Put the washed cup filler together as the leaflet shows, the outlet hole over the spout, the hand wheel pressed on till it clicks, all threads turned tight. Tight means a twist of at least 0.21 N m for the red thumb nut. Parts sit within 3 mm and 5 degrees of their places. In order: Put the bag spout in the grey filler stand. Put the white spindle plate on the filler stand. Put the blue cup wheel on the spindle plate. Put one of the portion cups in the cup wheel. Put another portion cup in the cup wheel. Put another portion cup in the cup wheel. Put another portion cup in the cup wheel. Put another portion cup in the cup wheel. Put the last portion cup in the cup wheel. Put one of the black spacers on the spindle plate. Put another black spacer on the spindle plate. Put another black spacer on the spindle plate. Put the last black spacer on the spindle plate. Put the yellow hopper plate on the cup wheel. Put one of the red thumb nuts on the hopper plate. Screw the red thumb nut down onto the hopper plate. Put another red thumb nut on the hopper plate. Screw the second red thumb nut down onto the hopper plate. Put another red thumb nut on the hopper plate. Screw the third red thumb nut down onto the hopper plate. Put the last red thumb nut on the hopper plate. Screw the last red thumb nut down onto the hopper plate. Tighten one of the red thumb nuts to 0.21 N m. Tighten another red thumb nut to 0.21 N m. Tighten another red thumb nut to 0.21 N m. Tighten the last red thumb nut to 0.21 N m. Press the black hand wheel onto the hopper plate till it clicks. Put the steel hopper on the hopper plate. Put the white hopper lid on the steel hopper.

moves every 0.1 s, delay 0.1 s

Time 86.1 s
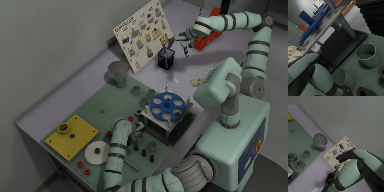C551 R537725500500600499422500563081t513490603i518589604m503590605e628691504 L490799430500600500438500422031t513490604i513430606m505463562e468768342

Lt500496500i500505500
Lt500501500i500505500
Li500502500
Lt500496500i500504499
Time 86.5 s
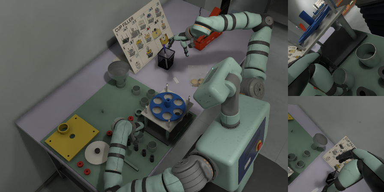C551 R537725500500600499422500563081t513490603i518589604m503590605e628691504 L490799430500600500438500422027t513488604i513434606m505463562e468768342

Lt501491499i501508498m500500498
L500497499t501488499i501511498m500500497
L500492499
L501484499t501488499m500500497
